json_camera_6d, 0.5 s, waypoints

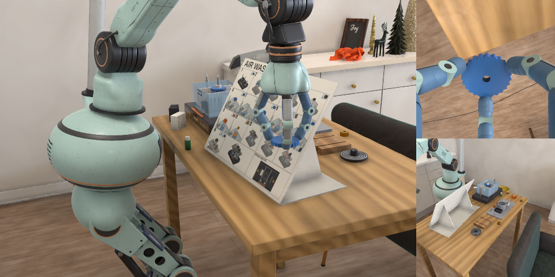R 150 -5 883, 5 94 33, 83 15 -53, 51, tips 0 -32 147, 29 17 147, -30 17 146. Base. Camera 496, -4 -94 -34
{"arm": {"position": [0.150, -0.005, 0.883], "rotation": [0.551, -0.304, 0.777, 0.833, 0.145, -0.534], "gripper": 0.051, "thumb": [0.000, -0.032, 0.147], "index": [0.029, 0.017, 0.147], "middle": [-0.030, 0.017, 0.146]}, "base": [0.000, 0.000, 0.000]}

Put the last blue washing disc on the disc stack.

{"arm": {"position": [0.143, -0.121, 0.883], "rotation": [0.551, -0.305, 0.777, 0.833, 0.150, -0.532], "gripper": 0.036, "thumb": [0.000, -0.029, 0.146], "index": [0.024, 0.014, 0.146], "middle": [-0.026, 0.014, 0.146]}, "base": [0.000, 0.000, 0.000]}
